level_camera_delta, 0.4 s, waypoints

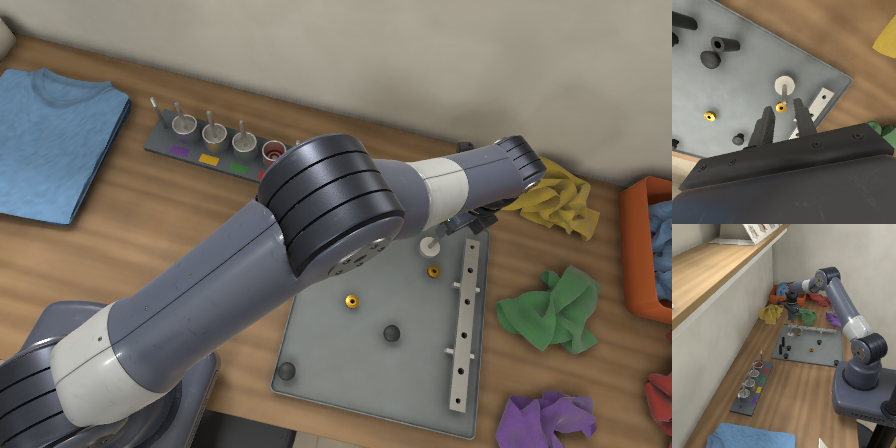R 288 676 280, -1 100 0, 87 1 49, 30. Base. Camera 812, 10 92 38, 99 -11 0

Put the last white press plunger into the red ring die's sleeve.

R500545501 B500500500
